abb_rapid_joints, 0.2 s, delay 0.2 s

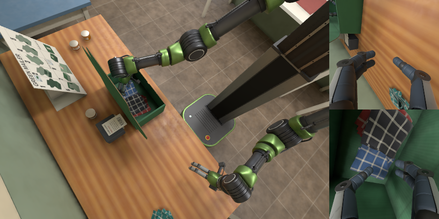R joints 22 38 45 -20 -100 -52, 624 -453 95, 21 12 -97, 85 47 25, 49, tips 0 -34 146, 12 32 147, -12 32 147. L joints 0 14 87 2 -101 -69, 588 126 143, 23 -63 -74, -25 70 -67, 39, tips 0 29 146, 12 -28 146, -12 -28 147. Torso joints 717. Base. Camera 765 -52 934, -28 -19 -94, -79 60 12
T_ROB_R: MoveAbsJ [22.1,38.1,45.5,-20.0,-99.7,-51.9], vmax, fine, tool0;
T_ROB_R: g_MoveTo 48.9;
T_ROB_R: Set_thumb [0.0,-33.7,145.6];
T_ROB_R: Set_index [11.5,32.3,146.7];
T_ROB_R: Set_middle [-11.5,32.4,146.7];
T_ROB_L: MoveAbsJ [-0.4,14.4,87.3,1.9,-100.9,-69.5], vmax, fine, tool0;
T_ROB_L: g_MoveTo 39.3;
T_ROB_L: Set_thumb [0.0,28.7,145.7];
T_ROB_L: Set_index [11.5,-27.7,146.5];
T_ROB_L: Set_middle [-11.5,-27.7,146.6];
Set_torso [716.8];
Set_base [0.0,0.0,0.0];

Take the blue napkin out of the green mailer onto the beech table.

T_ROB_R: MoveAbsJ [22.2,39.0,43.0,-19.2,-99.7,-47.2], vmax, fine, tool0;
T_ROB_R: g_MoveTo 50.4;
T_ROB_R: Set_thumb [0.0,-34.3,145.6];
T_ROB_R: Set_index [11.5,32.8,146.8];
T_ROB_R: Set_middle [-11.5,33.2,146.7];
T_ROB_L: g_MoveTo 39.5;
T_ROB_L: Set_thumb [0.0,28.8,145.6];
T_ROB_L: Set_index [11.5,-27.4,146.4];
T_ROB_L: Set_middle [-11.5,-27.6,146.5];
Set_base [0.1,-0.1,0.0];
